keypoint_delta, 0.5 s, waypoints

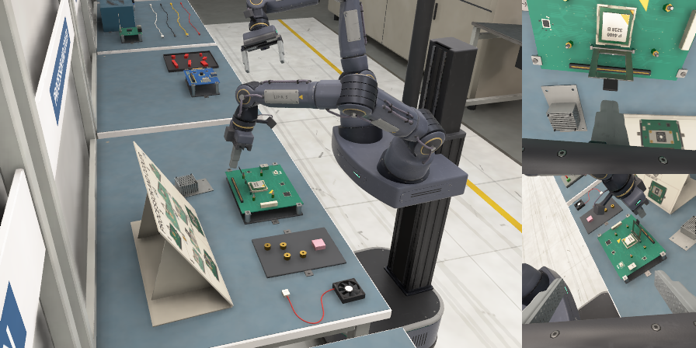R 12 563 1628, 12 65 -75, -94 32 12, 110. L -81 773 1337, -24 97 -7, 27 0 -96, 0. Base. Camera 908, 0 52 86, 100 0 0

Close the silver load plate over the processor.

R500500500 L500519500500500495498500504 B500500500
